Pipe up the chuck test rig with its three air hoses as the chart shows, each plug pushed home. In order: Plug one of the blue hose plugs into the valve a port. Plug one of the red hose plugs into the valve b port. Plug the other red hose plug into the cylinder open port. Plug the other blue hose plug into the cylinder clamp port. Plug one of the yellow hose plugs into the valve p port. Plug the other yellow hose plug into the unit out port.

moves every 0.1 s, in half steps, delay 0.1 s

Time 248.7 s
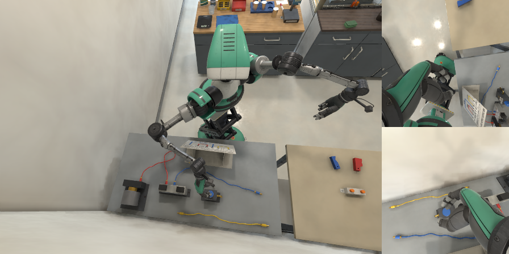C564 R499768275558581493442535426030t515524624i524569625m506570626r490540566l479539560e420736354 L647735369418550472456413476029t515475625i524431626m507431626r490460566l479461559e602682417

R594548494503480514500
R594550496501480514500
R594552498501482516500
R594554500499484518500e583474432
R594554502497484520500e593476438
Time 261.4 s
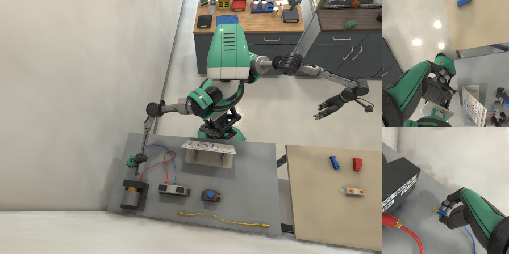C564 R353823324492600496401493510010t515532625i524556626m505556625r490543556l478542551e411743397 L647735369418550472456413476029t515475625i524431626m507431626r490460566l479461559e602681417

R494496448506500500500
R493494444506500500500
R492494450504500500500
R494496460
R497498470
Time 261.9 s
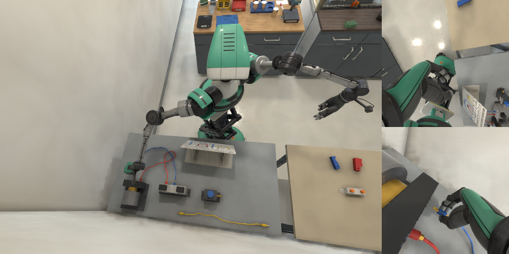C564 R351822311493600499401493510010t515532625i524556626m505556625r490543556l478542551e411744383 L647735369418550472456413475029t515475625i524431626m507431626r490460566l479461559e602681417

R497498480
R497498488
R500498496
hold
hold
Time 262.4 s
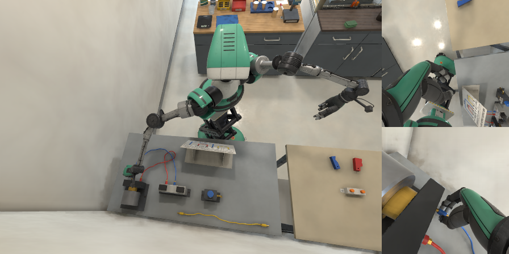C564 R351822307493600499401493510010t515532625i524556626m505556625r490543556l478542551e412744378 L647735369418550472456413476029t515475625i524431626m507431626r490460566l479461559e602681417

hold
R500502498502502500500
R498502496502504500500
R498502494502504500500
R498502492502504500500
R498500490t502527489m500488494
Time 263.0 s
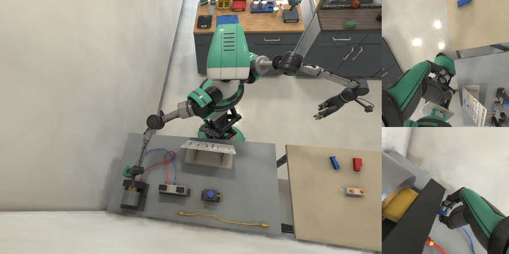C564 R351822306493600501401493512010t515532625i524556626m505556625r490543556l478542551e413745376 L647735369418550472456413476029t515475625i524431626m507431626r490460566l479461559e602681417

R500498490
R500498494
R500500492
hold
hold
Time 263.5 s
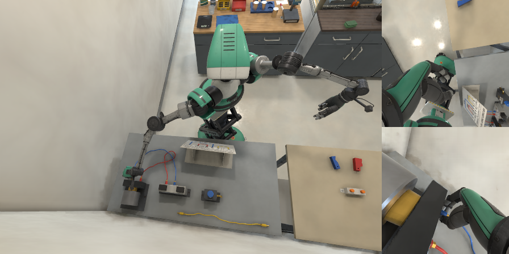C564 R350822305493600502401493513010t513532624i524556625m506558626r490543556l478542551e414745373 L647735369418550472456413476029t515475625i524431626m507431626r490460566l479461559e602681417

Rm499486493
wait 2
R504498500t505526490i497488495
R504498504
R504498506
R502498508
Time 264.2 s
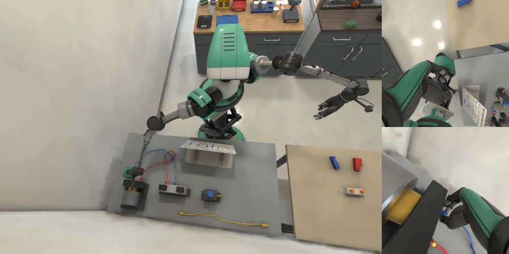C564 R351822305493600501401493513010t514532624i523557626m505557626r490543556l478542551e413745374 L647735369418550471456413476029t515475625i524431626m507431626r490460566l479461559e602681417

R502498504
hold
R500500496
R500500492
R500500492
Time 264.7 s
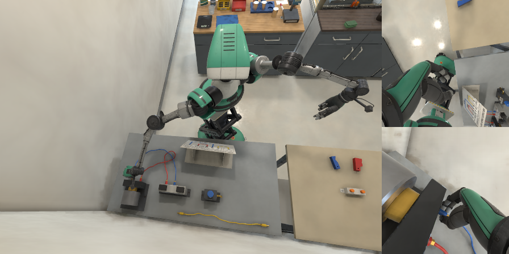C564 R351822306493600501401493513010t514532624i523557626m505557626r490543556l478542551e413745375 L647735369418550471456413476029t515475625i524431626m507431626r490460566l479461559e602681417

R500498494
hold
R500498498
hold
hold
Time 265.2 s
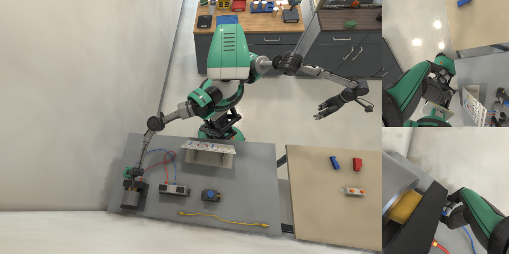C564 R351822304493600501401493513010t514532624i523557626m505557626r490543556l478542551e413745373 L647735369418550472456413476029t515475625i524431626m507431626r490460566l479461559e602681417

R500500500
hold
R500500500
hold
R500500498
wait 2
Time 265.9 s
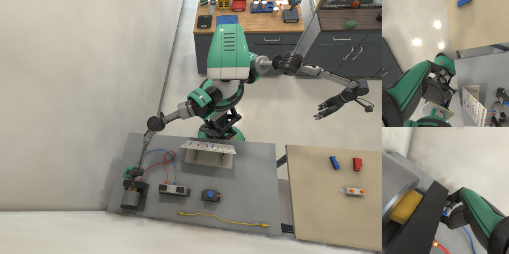C564 R351822304493600501401493513010t514532624i523557626m504557626r490543556l478542551e414745373 L647735369418550472456413476029t515475625i524431626m507431626r490460566l479461559e602681417

R500500498t505530488i497485494m501484492
R500500496t505533485i497483493m500483490
R500500494
R500500492m495483491
R502500490t506534485
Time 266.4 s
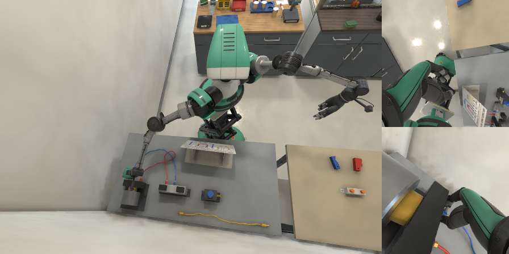C564 R350822304493600501401493513009t514532624i523556625m510557625r490543556l478542551e414745372 L647735369418550472456413476029t515475625i524431626m507431626r490460566l479461559e602681417

R503500488
R503500488
R503500486
hold
hold
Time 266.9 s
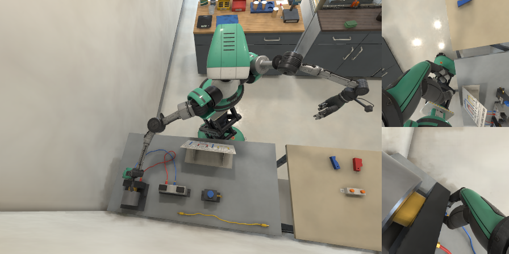C564 R350822302493600502401493513009t514532624i523556626m510557625r490543556l478542551e414745370 L647735369418550471456413476029t515475625i524431626m507431626r490460566l479461559e602681417

Rt507534484m495482490
hold
Rt506526490i498488495m496485492
R502500496498498500500t502509498i499496499m499495498
R500500500496498500500t500499500i500501500m501500500
R500500500496500500500t500499500m501501500
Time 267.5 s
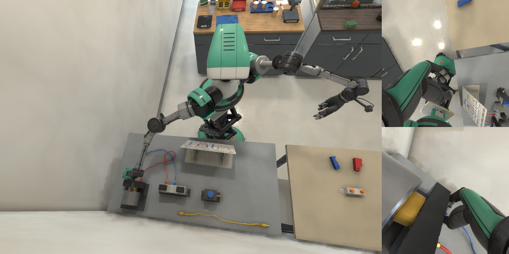C564 R351822302493600501401493513010t514532624i524557626m509557626r490543556l478542551e414745371 L647735369418549471456413476029t515475625i524431626m507431626r490460566l479461559e602681417

Rt500499500i500502500m501502500
R500500502498498500500t500498500i500502500m501502500
R502500506494496500500t500495499i500507499m500507499r500499501l500499501
R502500510494496500500t501494500i500509499m500509499r500500503l500499504
R502500510494498500500t501497500i500507500m498506500r500498506l500499503
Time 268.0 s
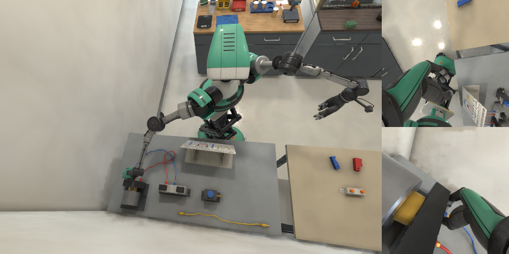C564 R351822302493600498401494511017t514528624i524560626m510561626r490543556l478541551e413745374 L647735369418550472456413475029t515475625i524431626m507431626r490460566l479461559e602681417

R500500506496498500500t501501500i500503500r500499504l501499506
Rm497500500r500497504l501499504
Rr500498504l501499504
Rl500500502
Rt500502500i500498500m499497500r500500503l500500502
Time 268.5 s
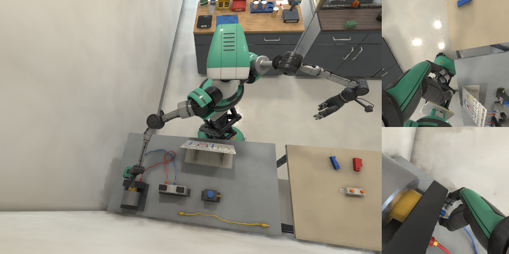C564 R351823304493600495401494510025t515527624i524567625m507567625r490540563l479539558e413745377 L647735369418550472456413476029t515475625i524431626m507431626r490460566l479461559e602681417

Rt500504500i500496500m500495500r500501502
Rm500495500
Rt500504500i500496500m500495500
Rt500504500i500496500m500495500
Ri500496500m500495500
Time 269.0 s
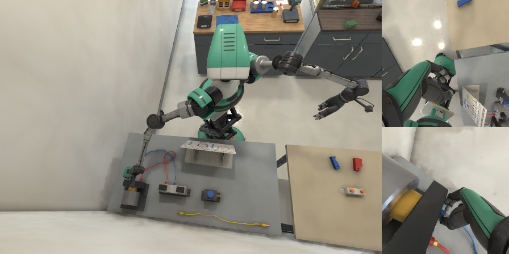C564 R351822304493600495401494510017t515531624i524563625m507562625r490540566l478539560e413745377 L647735369418550472456413476029t515475625i524431626m507431626r490460566l479461559e602681417

Rt500499500i500496500m500495500
Rm500500499
Rt502517494i499493497m499493496r500500499l500500499
Rt504535485i497486494m499486492r500500497l501500497
Rt506545476i496480491m498480489
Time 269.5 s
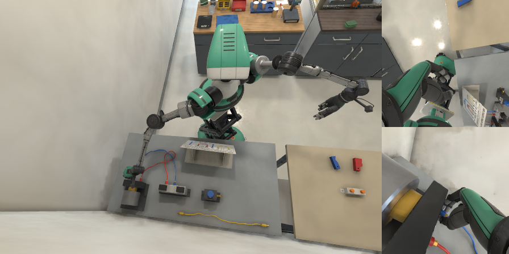C564 R351822304493600495401494510012t515531624i524558625m506558625r490540566l478539560e413745377 L647735369418550472456413476029t515475625i524431626m507431626r490460566l479461559e602681417

Rt506541477i496480490r500500497
Ri496479490m498480489r500500497l501500497
hold
Rt505539478i500478490r500500497
Rt507541477m500480489r500500497l500500498
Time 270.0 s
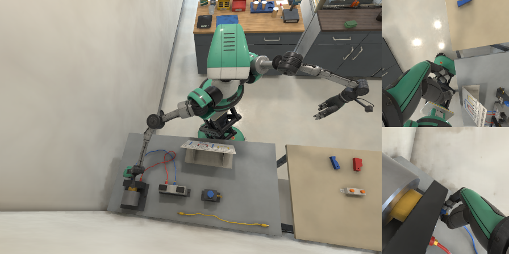C564 R351822304493600495401494510008t515535623i518559625m506557624r490540562l479539556e413745377 L647735369418550471456413476029t515475625i524431626m507431626r490460566l479461559e602681417

hold
R500500496i499477490m500479489r500501497l500500498
R500500492498500502500
R501500488
R501500484t506543476m499478488r499501499l500501499
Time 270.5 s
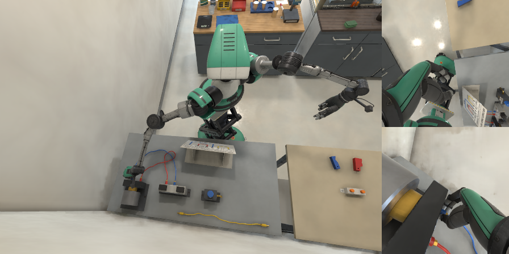C564 R351822304493600495401493510008t515535624i524558625m506556625r491540558l479540553e413745377 L647735369418549472456413476029t515475625i524431626m507431626r490460566l479461559e602681417

R503500480
R503500478
R503502476t507544475i494478489r500501499l500501499
R505502472
R505500470
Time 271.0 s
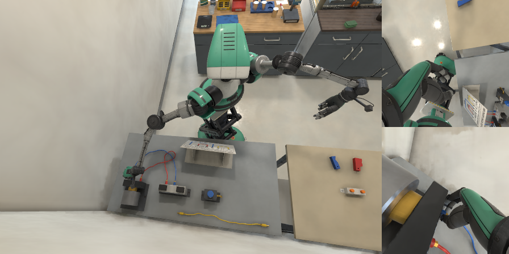C564 R350822304492600495401493511008t514534624i525557625m506556625r490541557l478541552e413745375 L647735370418549471456413476029t515475625i524431626m507431626r490460566l479461559e602681417

R506502468
R506502468
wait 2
R508502468
R510502467496494498500
hold
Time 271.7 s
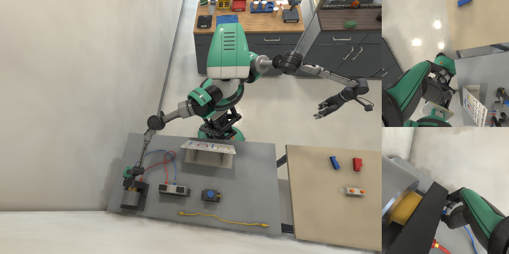C564 R350822303492600496401492512007t513534624i527557625m505556625r490542556l478541551e413746374 L647734370418549471456413476029t515475625i524431626m507431626r490460566l479461559e602681417

R512502467
hold
hold
R509500470
R505500472496496498500
R503502474
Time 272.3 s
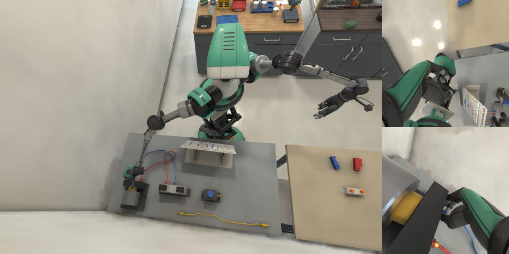C564 R350822303492600496401493512007t513534624i527557625m505556625r490542556l478541551e413745374 L647734370418549471456413476029t515475625i524431626m507431626r490460566l479461559e602681417

R503502474496496500500
hold
hold
R503500480 L498500492
R503500488498498500500
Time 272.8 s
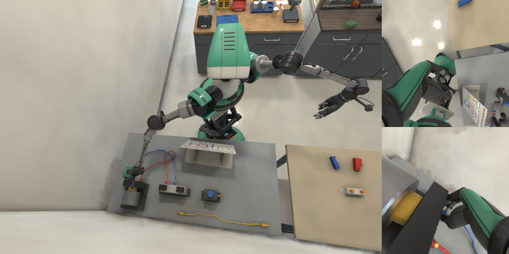C564 R350822303492600495401493512007t513534624i527556625m505556625r490542556l478541551e413746374 L648735370418549471456413476029t515475625i524431626m507431626r490460566l479461559e602681417

R504500492
R504500496
R504500496
hold
hold
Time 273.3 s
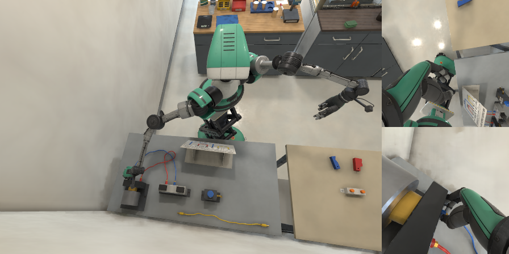C564 R350822304492600495401493512007t514534624i527557625m506556625r490542556l478541551e413745376 L647735369418550471456413476029t515475625i524431626m507431626r490460566l479461559e602682417

Rt507541479i493481492m499481489r500501500
Rt504524491i495491496m500493495r500500503l500499501
Rt501500499i496505499m500507499r500498508l501498506
Rt501492500i496510500m500512500r500498506l501498508
Rt501491500i499510500m500512500
Rt501491501i499508501m500509501r500500502
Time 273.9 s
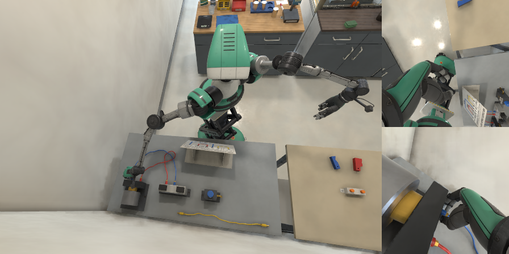C564 R351822303492600494401493511018t515530624i524563625m506564625r490540563l479539557e413745376 L648735369418549471456413476029t515475625i524431626m507431626r490460566l479461559e602682417

Rt500497501i499503501m500502501r500500502
Ri499500500r500500502l500500501
Rt500502500r500500502
hold
hold
hold
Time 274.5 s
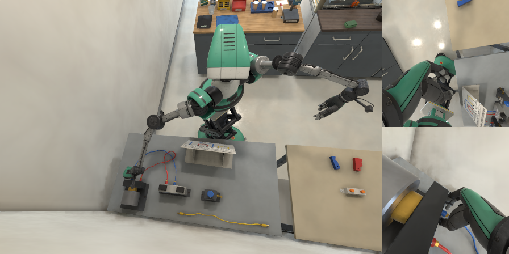C564 R351822303492600494401493511027t515526625i523568625m506568626r490540566l479539560e413745376 L647735369418550472456413476029t515475625i524431626m507431626r490460566l479461559e602682417

R502500504498500500500
R502498506496502500500
R502498504
hold
hold
hold
